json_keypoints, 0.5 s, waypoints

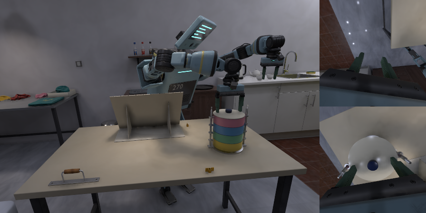R 595 -129 1023, 0 0 -100, -55 -83 -1, 99. L 555 321 1128, -9 12 -99, -79 -61 0, 50. Base. Camera 1068 -826 1287, -81 51 -29, 55 84 -5
{"right": {"points": [594.2, -129.2, 1142.7, 627.5, -79.2, 1023.0, 561.9, -178.5, 1022.4]}, "left": {"points": [565.3, 307.4, 1246.9, 527.2, 299.8, 1128.0, 582.9, 342.9, 1128.3]}, "base": [0.0, 0.0, 0.000]}

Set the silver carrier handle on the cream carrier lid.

{"right": {"points": [594.2, -129.5, 1155.0, 629.1, -77.1, 1035.4, 560.5, -180.9, 1034.6]}, "left": {"points": [565.4, 307.4, 1246.6, 527.3, 299.8, 1127.8, 582.9, 342.9, 1128.0]}, "base": [-0.1, 0.0, 0.000]}
